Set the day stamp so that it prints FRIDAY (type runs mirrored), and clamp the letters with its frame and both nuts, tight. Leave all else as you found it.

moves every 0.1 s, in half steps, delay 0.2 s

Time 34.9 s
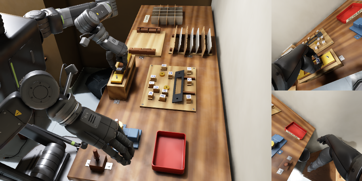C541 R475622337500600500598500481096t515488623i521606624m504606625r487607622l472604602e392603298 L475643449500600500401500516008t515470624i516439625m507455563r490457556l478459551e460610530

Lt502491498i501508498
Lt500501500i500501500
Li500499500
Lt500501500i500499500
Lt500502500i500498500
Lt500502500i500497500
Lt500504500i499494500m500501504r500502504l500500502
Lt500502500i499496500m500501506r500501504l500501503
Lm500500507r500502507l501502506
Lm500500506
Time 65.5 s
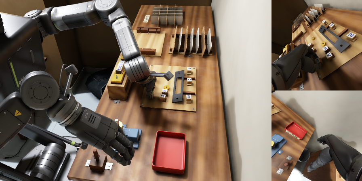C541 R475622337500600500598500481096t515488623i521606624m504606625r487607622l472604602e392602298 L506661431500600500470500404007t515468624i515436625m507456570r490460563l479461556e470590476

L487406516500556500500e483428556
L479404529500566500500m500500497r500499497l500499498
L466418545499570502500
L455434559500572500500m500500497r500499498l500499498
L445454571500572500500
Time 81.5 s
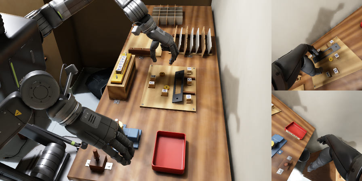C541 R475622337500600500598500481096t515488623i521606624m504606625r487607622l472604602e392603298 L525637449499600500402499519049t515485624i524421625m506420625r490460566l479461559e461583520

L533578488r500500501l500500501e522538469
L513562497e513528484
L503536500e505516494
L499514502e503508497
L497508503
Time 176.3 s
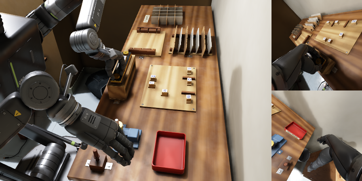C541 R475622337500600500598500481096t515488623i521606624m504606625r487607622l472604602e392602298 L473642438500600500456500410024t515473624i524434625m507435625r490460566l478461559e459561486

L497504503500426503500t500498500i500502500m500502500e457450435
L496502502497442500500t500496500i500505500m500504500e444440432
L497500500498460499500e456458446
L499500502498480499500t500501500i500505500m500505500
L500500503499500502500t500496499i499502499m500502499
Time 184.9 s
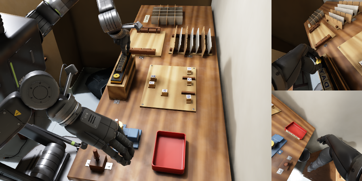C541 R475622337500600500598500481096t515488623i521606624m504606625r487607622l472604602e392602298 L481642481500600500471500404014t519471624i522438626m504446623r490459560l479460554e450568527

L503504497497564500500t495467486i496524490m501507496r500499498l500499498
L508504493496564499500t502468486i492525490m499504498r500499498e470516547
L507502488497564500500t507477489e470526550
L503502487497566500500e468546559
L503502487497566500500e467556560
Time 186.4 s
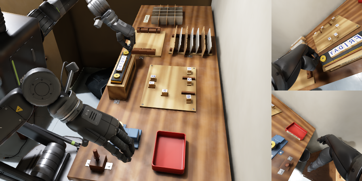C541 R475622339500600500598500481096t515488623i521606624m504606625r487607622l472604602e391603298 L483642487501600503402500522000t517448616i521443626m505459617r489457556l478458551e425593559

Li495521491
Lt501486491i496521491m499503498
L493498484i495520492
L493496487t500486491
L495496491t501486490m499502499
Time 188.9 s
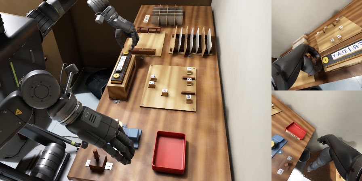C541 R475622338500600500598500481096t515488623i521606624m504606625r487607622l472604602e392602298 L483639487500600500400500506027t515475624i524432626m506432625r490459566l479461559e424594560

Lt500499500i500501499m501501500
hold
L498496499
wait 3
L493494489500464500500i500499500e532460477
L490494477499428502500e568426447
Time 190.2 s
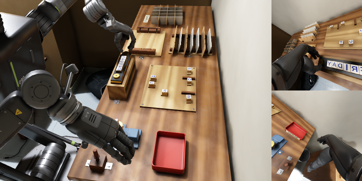C541 R475622338500600500598500481096t515488623i521606624m504606625r487607622l472604602e392602298 L481639481500600499413500451026t515474624i524432625m507433625r490459566l479461559e439579547

hold
hold
hold
L501502498t500498500i500502500m500502500
L502506501t500496500i500504500m500504500
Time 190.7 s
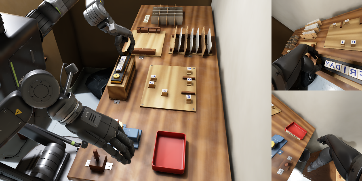C541 R475622338500600500598500481096t515488623i521606624m504606625r487607622l472604602e392602298 L481641481500600499415499447026t515474624i524432625m507433625r490459566l479461559e442578543

Lt500496500
L499502502t500495500i500504500m500504500
Lt501500500i500504500m500504500
Li500504500m500504500
Lt501492498i499502499m500502499
Lt502477493i498508497m499507496r500500498l500499498
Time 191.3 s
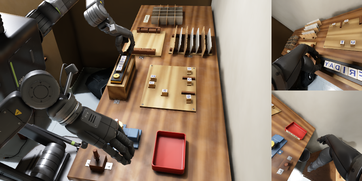C541 R475622338500600500598500481096t515488623i521606624m504606625r487607622l472604602e392602298 L481642480500600499415499447020t514472625i524437625m507437625r490459566l479461559e442578543

Lt504465486i497513495m499513494r500500497l501500497
L499502502500506500500t505464484i497516494m499515493l501499497
L499502502501518498500r500500497l501499497
L499502502500532500500i498517494m499515493r500500497
L499502502500546500500l500500498
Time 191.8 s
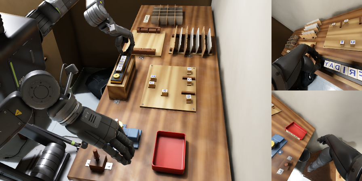C541 R475622338500600500598500481096t515488623i521606624m504606625r487607622l472604602e392602298 L481642480500600499414499448015t514469624i523438625m506439624r490459563l479461557e442579544

L500502500500556500500t503466485i498518493r500500497l500500498
L500502500500560500500e452534544
L500502500500562500500r500499497l500499498
L498502499500562500500
L498502499498562499500t497466484m500512494r500499498l500499498
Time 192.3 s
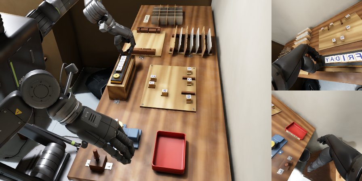C541 R475622338500600500598500481096t515488623i521606624m504606625r487607622l472604602e392602298 L481642481500600500401500489014t519469624i524438625m505441624r490459559l479460553e431587555

L500502497498560499500
L500502497500560500500t495467485r500499499l500499499
L500502497500560500500
L500502497499556502500t494467485r499499499
L498502496499544502500
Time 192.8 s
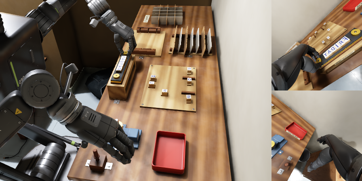C541 R475622338500600500598500481096t515488623i521606624m504606625r487607622l472604602e392602298 L481642481500600500408500539013t521468624i524438625m504442624r490458557l478458551e422596561

L497502497500530500500t493467485
L497502497500516500500
Lt491468485
hold
hold
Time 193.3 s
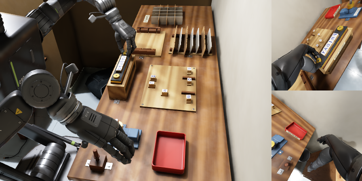C541 R475622338500600500598500481096t515488623i521606624m504606625r487607622l472604602e392602298 L481642481500600499422501562013t521467624i524438625m504442624r489457556l478458551e420598562

L497502495500538500500t490468485
L497502495500574500500
L497502495499572502500t489468485
L495502493499538502500
L494502495500514500500
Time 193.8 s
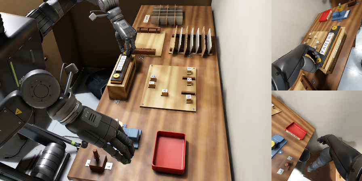C541 R475622338500600500598500481096t515488623i521606624m504606625r487607622l472604602e392602298 L481642481500600500438501578013t519467624i524438625m504442624r489457556l478458551e420598562

hold
hold
L494502495502540501500
L494502495502576501500
L495502493499570502500
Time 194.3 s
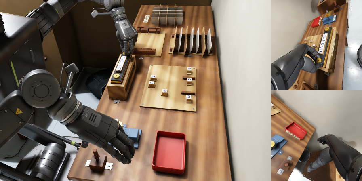C541 R475622338500600500598500481096t515488623i521606624m504606625r487607622l472604602e392602298 L482642481501600499451501587013t519468624i524438625m504442624r489457556l478458551e421598562

L494502495499538502500
hold
hold
L494502495500542500500
L492502494500574500500
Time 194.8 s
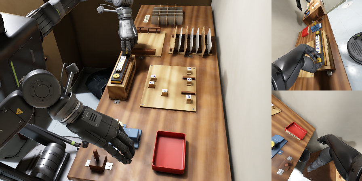C541 R475622338500600500598500481096t515488623i521606624m504606625r487607622l472604602e392602298 L482642481500600499486501599013t519468624i524437625m504443624r489457556l478458551e426597559

L492502494500564500500
L490502497502532501500t498468486i496522492m501510495
L491500505502510501500t514479490i497516494m500511495
Lt514484493i498515494m500511494r500499500
Lt513484493i499515494m500513493
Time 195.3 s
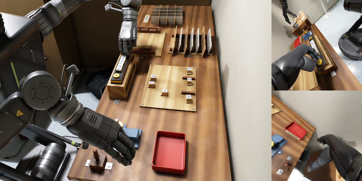C541 R476622337500600500598500481096t515488623i521606624m504606625r487607622l472604602e392602298 L482642479501600499522501598000t504449617i522443624m505445623r489457556l478458551e434595555

Lt511487494i499513495m500513493
Lt509492497i499509497m499513494
Lt508495498i499505498m498512494r500501501l501501501
L498504509t507504503i500499501m499506497r500502503l501502503
L498496509t505515506i501493502m500499499r500502507l500501505
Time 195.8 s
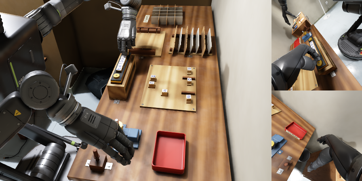C541 R475622337500600500598500481096t515488623i521606624m504606625r487607622l472604602e392602298 L481641479500600499523501597000t510448617i523449623m506442625r490457556l478458551e434595555

L499482507t504519506i501491502m500496500r500501505l500501505
L496460505t502519505i501490502m500495500
L490436502t501518503i500488501m500490501r500500502
L482424503t500516501i500486501m500487501r500500502l500500502
L473424504t500517500i500484500m500483500r500500502
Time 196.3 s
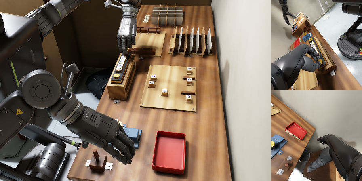C541 R476622338500600500598500481096t515488623i521606624m504606625r487607622l472604602e392602298 L481636480500600499523501597014t515467624i524438625m506438625r490459562l478460557e433593555

L471432505t500516500i500484500m500484500r500500502
L475450506l501500501
L483468505
Lr500501501
Ll501501501
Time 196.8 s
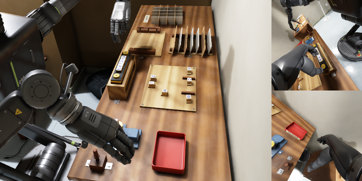C541 R475622338500600500598500481096t515488623i521606624m504606625r487607622l472604602e392602298 L475621481500600499523501597056t515488625i524418626m506418626r490459565l478460559e431591556

hold
hold
hold
hold
hold
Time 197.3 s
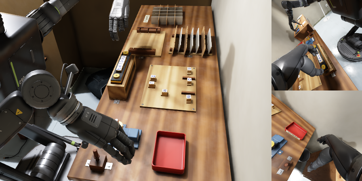C541 R475622338500600500598500481096t515488623i521606624m504606625r487607622l472604602e392602298 L475620481500600499523501597059t515490625i524416626m506416626r490460566l479461560e431591556

hold
hold
hold
hold
hold
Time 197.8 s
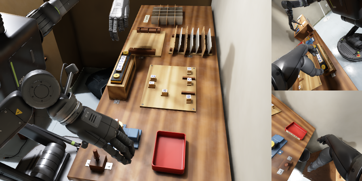C541 R475622338500600500598500481096t515488623i521606624m504606625r487607622l472604602e392602298 L475620481500600499523501597059t515490625i524416626m506416626r490460566l479461560e431591556

done
